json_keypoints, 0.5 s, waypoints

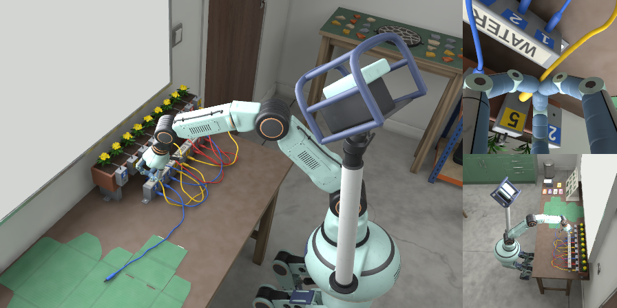R 637 166 120, 31 1 -95, -6 100 -1, 0, tips 0 -10 133, 3 4 133, -7 4 133. Base. Camera -55 1090 1228, 29 -70 -65, -89 -44 8
{"arm": {"points": [599.5, 164.9, 234.2, 637.6, 156.3, 120.3, 636.5, 176.3, 120.2], "thumb": [0.0, -10.0, 132.7], "index": [3.1, 4.1, 133.4], "middle": [-6.6, 4.3, 132.7]}, "base": [0.0, 0.0, 0.000]}

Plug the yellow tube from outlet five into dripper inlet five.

{"arm": {"points": [606.4, 166.7, 230.7, 645.4, 142.7, 116.9, 642.5, 193.4, 116.6], "thumb": [0.0, 14.5, 108.7], "index": [-27.9, -16.0, 90.4], "middle": [20.8, -12.1, 96.3]}}
